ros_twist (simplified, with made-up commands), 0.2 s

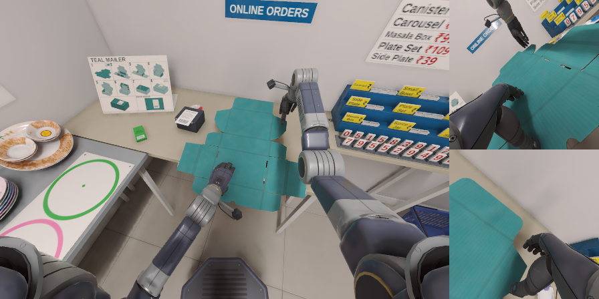R 717 -271 982, -15 3 -99, 96 -24 -15, 78, tips 15 0 124, 21 94 125, 4 94 125, -12 93 122, -27 93 108. L 452 -12 854, 43 -11 -90, -81 38 -44, 96, tips 15 8 123, 21 -106 124, 4 -107 126, -13 -107 122, -28 -104 102. Base. Head 0 50. Camera 110 -1 1470, 64 0 -77, 0 -100 0

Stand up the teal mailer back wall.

right_twist: {linear: {x: 0.029, y: -0.008, z: -0.101}, angular: {x: 0.08, y: 0.36, z: 0.00}}
right_gripper: {position: 0.079}
right_thumb: {thumb_x: 0.000, thumb_y: 0.000, thumb_z: 0.000}
right_index: {index_x: 0.000, index_y: 0.000, index_z: 0.000}
right_middle: {middle_x: 0.000, middle_y: 0.000, middle_z: 0.000}
right_ring: {ring_x: 0.000, ring_y: 0.000, ring_z: 0.000}
right_little: {little_x: 0.000, little_y: 0.000, little_z: 0.000}
left_twist: {linear: {x: 0.003, y: 0.000, z: 0.000}, angular: {x: 0.00, y: -0.02, z: 0.00}}
left_gripper: {position: 0.096}
left_thumb: {thumb_x: 0.000, thumb_y: 0.000, thumb_z: 0.000}
left_index: {index_x: 0.000, index_y: 0.000, index_z: 0.000}
left_middle: {middle_x: 0.000, middle_y: 0.000, middle_z: 0.000}
left_ring: {ring_x: 0.000, ring_y: 0.000, ring_z: 0.000}
left_little: {little_x: 0.000, little_y: 0.000, little_z: 0.000}
cmd_vel: {linear: {x: 0.000, y: 0.000}, angular: {z: 0.00}}
head: {pan: 0.00, tilt: 0.00}
